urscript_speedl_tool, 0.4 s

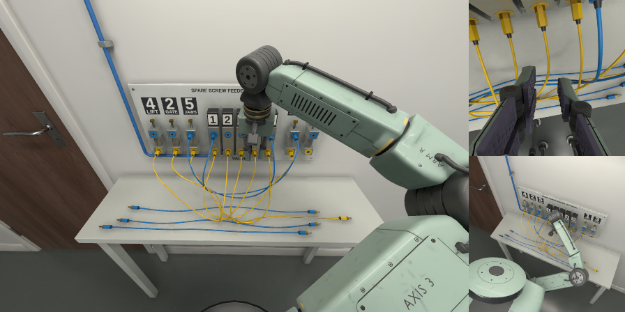R 62 317 424, 6 97 22, 98 -1 -21, 23. Base. Head 0 38. Camera 561, 0 61 79, 100 0 0

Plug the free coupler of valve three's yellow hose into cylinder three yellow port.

speedl(in_tool([-0.049, 0.271, 0.016, -0.18, -0.16, 1.00]), a=5)
rq_move(170)
set_base([0.000, 0.000, 0.000])
set_head([0.00, 0.00])
